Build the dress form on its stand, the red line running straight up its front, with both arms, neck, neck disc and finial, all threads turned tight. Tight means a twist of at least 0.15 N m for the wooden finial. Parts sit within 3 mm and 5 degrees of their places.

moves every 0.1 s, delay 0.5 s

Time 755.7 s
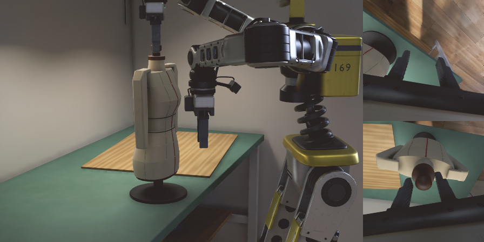C511 R483525614500600500517500402045e511488679 L514580569500600500504500400052e542514504

R500501500500511500500
R500501500500525500500
R500502500500539500500
R500502500500548500500e505491501
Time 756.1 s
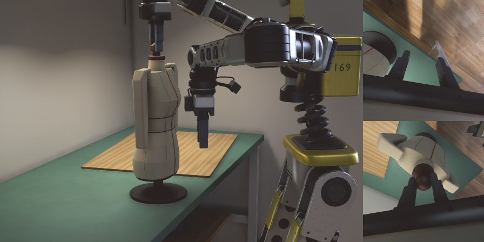C511 R483525615500600500541500409029e510489679 L514580569500600500504500400052e542514504

R500502500500552500500
R500503500500553500500
R500503500500554500500
R500503500500554500500
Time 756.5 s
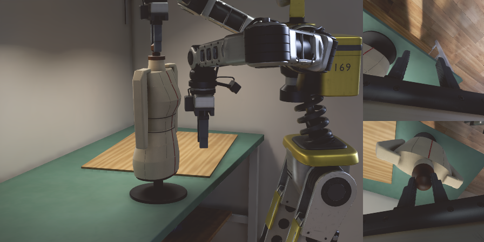C511 R483525614500600500507500400029e511488679 L514580569500600500504500400052e542514504

R500503500500553500500e506490500
R500503500500553500500
R500503500500554500500
R500503500500554500500
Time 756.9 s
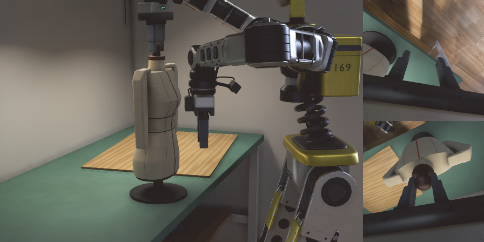C511 R483525614500600500433500426029e513484679 L514580569500600500504500400052e542514504

R500503500500553500500e509489498
R500503500500553500500
R500503500501554500500
R500503500501554500500
